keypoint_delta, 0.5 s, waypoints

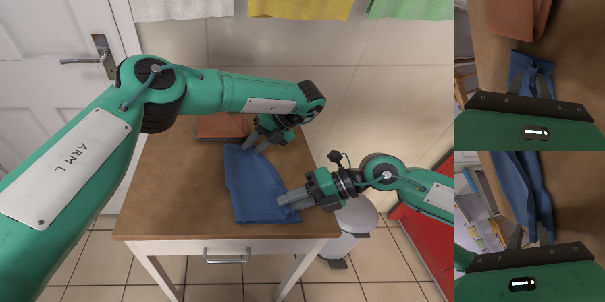R 141 467 284, -81 58 -1, 58 81 1, 30. L 72 466 475, -59 81 1, 81 59 2, 30. Base. Head 0 45. Camera 1302, 0 71 70, 100 0 0

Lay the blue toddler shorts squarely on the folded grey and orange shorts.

R535453501516531499527522499 L509453499528512499521522499 B500500500
